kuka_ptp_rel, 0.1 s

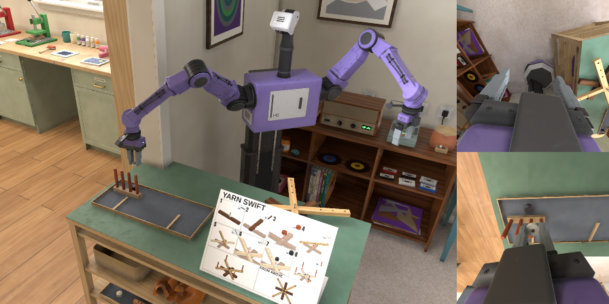R joints 147 40 -81 93 54 -58 121, 117 -720 164, 0 -1 -100, 57 82 -1, 26. L joints 167 24 -8 104 -4 -71 38, 464 389 302, 0 0 -100, 34 -94 0, 94. Torso joints 804. Base. Camera 1639 -832 1075, -82 29 -50, 32 95 3

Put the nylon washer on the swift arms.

R: PTP_REL {A1 -0.43, A2 -3.40, A3 2.86, A4 3.09, A5 -0.55, A6 1.61, A7 -0.99}
R: GRIP(16.3)
